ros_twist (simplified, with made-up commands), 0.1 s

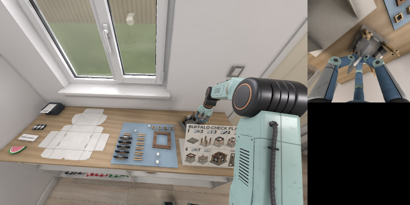R 545 -104 168, 1 0 -100, 91 42 1, 0, tips 0 -11 145, 3 5 145, -6 5 144. Base. Camera 54 215 790, 73 5 -69, 6 -100 0

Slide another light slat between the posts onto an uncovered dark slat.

twist: {linear: {x: 0.001, y: 0.005, z: -0.011}, angular: {x: 0.05, y: -0.04, z: 0.09}}
gripper: {position: 0.049}
thumb: {thumb_x: 0.000, thumb_y: 0.000, thumb_z: 0.000}
index: {index_x: 0.000, index_y: 0.000, index_z: 0.000}
middle: {middle_x: 0.000, middle_y: 0.000, middle_z: 0.000}
cmd_vel: {linear: {x: 0.000, y: 0.000}, angular: {z: 0.00}}
